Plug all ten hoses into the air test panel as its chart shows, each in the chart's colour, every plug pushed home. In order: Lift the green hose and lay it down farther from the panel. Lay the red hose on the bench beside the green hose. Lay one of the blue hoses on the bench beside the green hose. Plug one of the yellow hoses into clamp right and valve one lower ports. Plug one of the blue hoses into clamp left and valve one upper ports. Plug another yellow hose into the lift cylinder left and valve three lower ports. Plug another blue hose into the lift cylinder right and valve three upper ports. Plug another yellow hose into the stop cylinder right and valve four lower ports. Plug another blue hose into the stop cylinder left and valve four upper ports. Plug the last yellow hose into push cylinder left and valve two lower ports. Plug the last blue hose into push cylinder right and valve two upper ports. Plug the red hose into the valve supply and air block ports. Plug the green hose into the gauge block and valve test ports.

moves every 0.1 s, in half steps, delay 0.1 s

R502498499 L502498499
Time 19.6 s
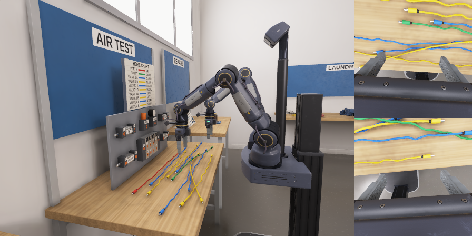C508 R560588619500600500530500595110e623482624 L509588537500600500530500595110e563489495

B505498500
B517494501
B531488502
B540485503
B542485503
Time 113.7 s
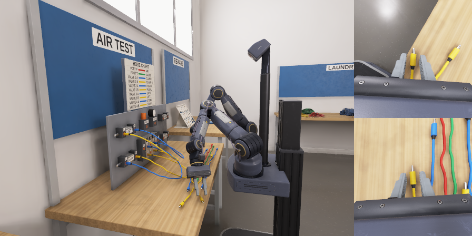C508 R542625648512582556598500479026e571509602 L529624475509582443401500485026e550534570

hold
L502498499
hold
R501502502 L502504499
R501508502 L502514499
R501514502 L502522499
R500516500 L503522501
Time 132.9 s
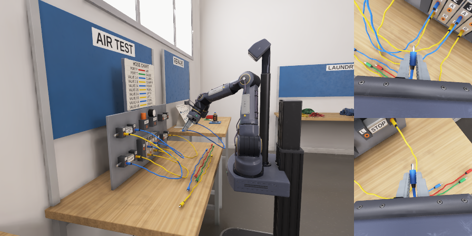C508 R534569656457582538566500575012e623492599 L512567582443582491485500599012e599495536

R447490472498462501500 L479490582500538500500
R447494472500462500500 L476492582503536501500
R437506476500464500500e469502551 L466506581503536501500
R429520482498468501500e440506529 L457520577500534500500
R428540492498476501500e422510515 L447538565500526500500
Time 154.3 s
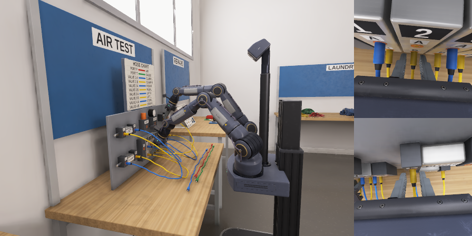C508 R478559659453587514529500596026e577506618 L459608596450585515529499596026e546519551

R518472495e512492492 L519470493500498500500
R537450491500502500500e530482488 L537444483
R557454489500508500500 L553428471501492502500
R568474492501516502500 L557426456498484501500
R575494495503522501500 L561430447498478501500
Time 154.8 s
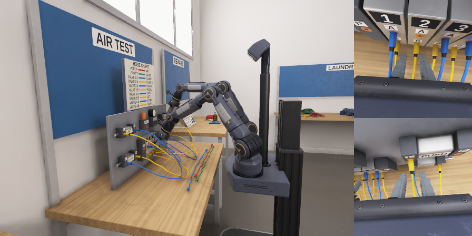C508 R487551657454587516533500595026e584502616 L467596592449585513524499597026e554511547

R580506499502526499500 L563432438500474500500
R583512499502526499500 L563434436500472500500
R583514499503528501500 L563438431498470501500
R585522503503532501500e560484478 L563448424498466501500
R584530505503536501500e549488473 L561462421498462501500
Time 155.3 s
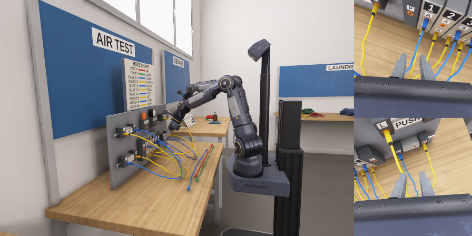C508 R508554657459586529555499583026e603494612 L484579574446584500499500600026e575498539

R574536507503536501500e535494470 L554480420497460499500
R569542511503538501500 L547494422497460499500
R562548512503538501500 L540510422498460501500
R556550514503538501500 L535522425498462501500e530502517
R551554517502538499500 L531534426498462501500
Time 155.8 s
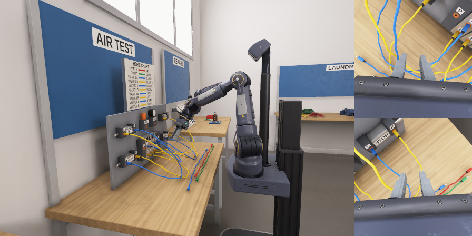C508 R527565660470585543580498560026e612492603 L496577554449584480464500593026e589495533

R549556516500536500500 L527540428498460501500
R547558517501536502500 L526542429498460501500
R547558515503538501500 L527542431498462501500
R545556514503536501500 L528542432498464501500
R545556514503536501500 L527542431498462501500
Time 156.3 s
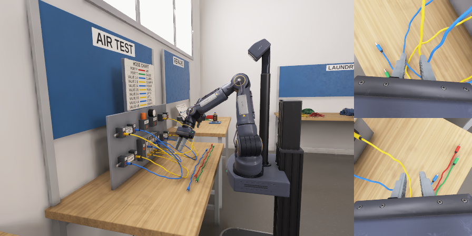C508 R540581664487584552596498528026e603495590 L503588534459583463433501575026e592497542

R547556515503536501500 L527540431499462503500
R547556515503536501500 L528542432501462502500
R547558515501538502500 L529542431500462500500e466514522
R545558514501538502500 L528542432498464501500e456510509
R546556513503536501500 L527542435498464501500e452512510
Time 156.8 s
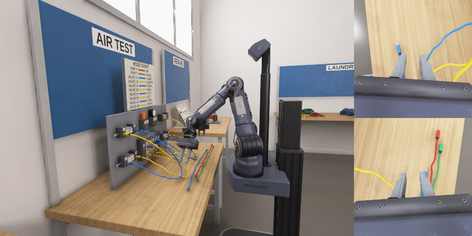C508 R552597669505583555600499493026e587503583 L510600516474583450411500546026e587501550

R545560511503534501500 L527548435500464500500e444518512
R540574510501530502500 L525562446500468500500e433528522
R529582508501522502500 L518574462498478501500e428538525
R515578505 L510572479498488501500e434538523
R506564498500504500500 L506562491e446532516
